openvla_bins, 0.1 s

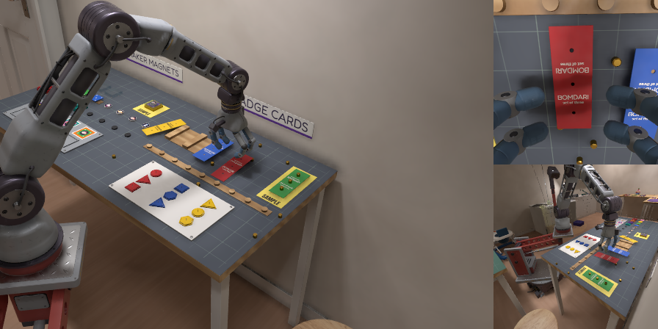R -46 -46 1421, -1 79 62, -79 -39 48, 53, tips 19 -35 134, 18 35 134, -18 34 134, -18 -35 134. Base. Camera 1657, 5 -81 -58

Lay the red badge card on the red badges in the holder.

128 137 135 129 128 128 107 128 128 128 128 128 128 128 128 128 128 128 128 128 128 128
